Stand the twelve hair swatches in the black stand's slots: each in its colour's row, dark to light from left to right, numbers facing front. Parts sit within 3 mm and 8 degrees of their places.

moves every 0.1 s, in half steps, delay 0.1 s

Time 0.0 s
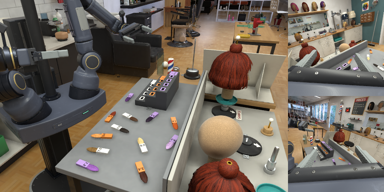C528 R435546416585507552552476418110e339504436 L498555516564507423425528440110e415502521

hold
B500496503
B500487509
B500475519
B501463528
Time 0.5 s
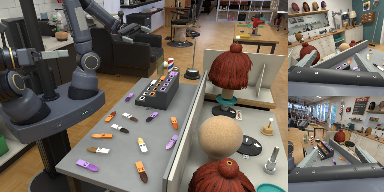C528 R435546415584507554554476419110e338504434 L496556516565507425426528439110e414502520

B501452536
B502443542
L497498497 B502438546
B503435549
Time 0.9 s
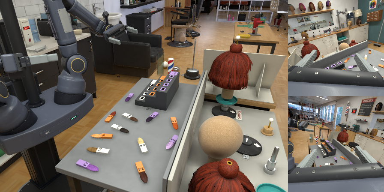C528 R429546404577507563562476426110e332504414 L478555511573507432433528431110e398502507

B503436548
B502437547
B502443542
B501450537
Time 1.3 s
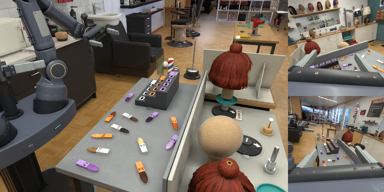C528 R424546389568507573572476435110e326504386 L457555503582507443444528422110e379502488

B501459531
B500472522
B500484512
hold
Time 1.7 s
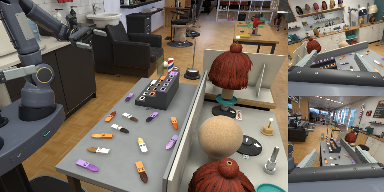C528 R422546380561507579577476442110e325504367 L446555496587507450451528418110e367502473

hold
hold
hold
hold
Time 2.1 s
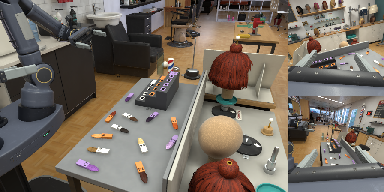C528 R422546381561507579578476442110e325504366 L446555497587507451451528418110e367502472

L514510490507506498460
L529520482516512497460
L540528475524518497460
L545532472528522497500
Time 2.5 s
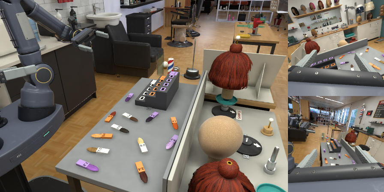C528 R422546381561507579578476442110e325504366 L450558494584510446446535423105e368502475

L547534471531524495461
L548534469531522495500
L545534470529522495500
L545534470531522495500
